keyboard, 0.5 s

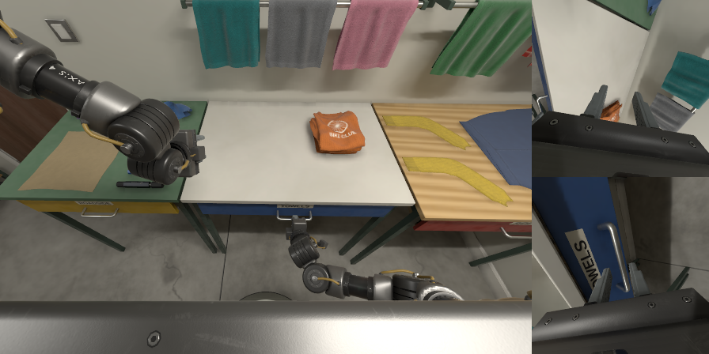R 118 789 339, 1 66 75, -1 75 -66, 31. L -188 437 417, 10 62 78, 0 -79 62, 44. Base. Head 0 54. Camera 1556, 0 81 58, 100 0 0

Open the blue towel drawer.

R> d1 f25 w27 x3
